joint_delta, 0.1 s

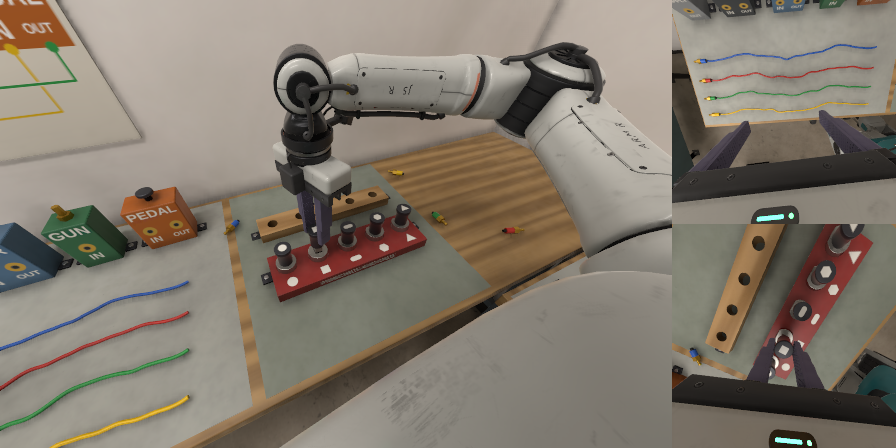R joints 100 38 -90 107 -81 94 143, 426 -146 98, 0 0 -100, -96 -27 0, 32. L joints -1 124 15 89 125 -102 7, 365 474 282, 0 0 -100, 0 -100 0, 128. Torso joints 366. Base. Head -28 46. Camera 141 -38 436, 61 -32 -72, -47 -88 0

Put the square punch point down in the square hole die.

R496500498501495496501487 L501500500501500500500500 B500500500
